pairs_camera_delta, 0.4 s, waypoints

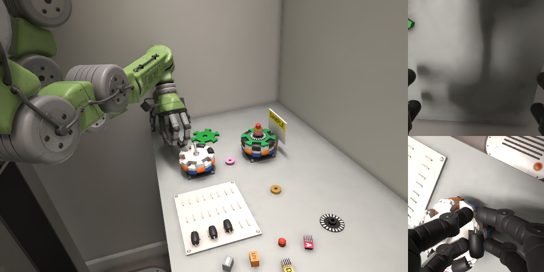R -83 20 814, 19 98 6, -60 7 79, 2, tips 18 -10 145, 18 8 145, -18 15 147, -18 -15 146. L -132 -54 1039, 11 85 51, -95 23 -19, 122, tips 18 69 147, 18 -69 147, -18 -68 147, -18 69 147. Base. Camera 513, -10 -85 -51

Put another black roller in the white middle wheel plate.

R: position x=+9 y=+5 z=+2 rotation rx=+0.3 ry=+1.0 rz=+0.4 grip=-1 thumb thumb_x=+0 thumb_y=-1 thumb_z=+0 index index_x=+0 index_y=+1 index_z=-1 middle middle_x=+0 middle_y=-6 middle_z=-3 ring ring_x=+0 ring_y=+6 ring_z=-2 | L: position x=-1 y=+1 z=-2 rotation rx=-0.1 ry=+0.4 rz=+0.4 grip=-1 thumb thumb_x=+0 thumb_y=-1 thumb_z=+0 index index_x=+0 index_y=+1 index_z=+0 middle middle_x=+0 middle_y=+0 middle_z=+0 ring ring_x=+0 ring_y=+0 ring_z=+0 | base forward=+0 left=+0 turn_left=+0.0
